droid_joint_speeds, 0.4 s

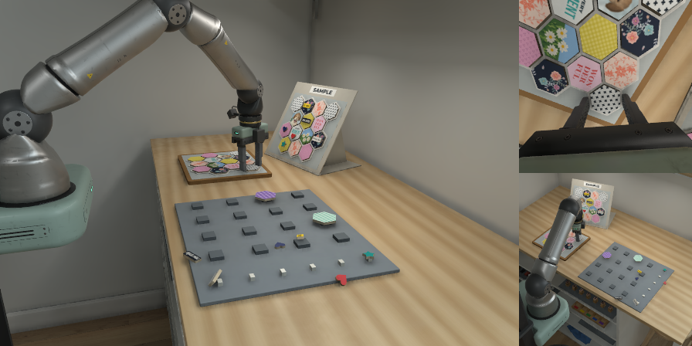R joints -7 50 25 86 -26 49 -79, 586 233 848, 0 0 -100, 87 50 0, 56. Torso joints 514. Camera 264 -940 1230, 27 91 -32, 96 -29 0

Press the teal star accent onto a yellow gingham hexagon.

[0.25, -0.22, 0.01, 0.10, 0.12, 0.11, -0.05, 0.70, 0.000]
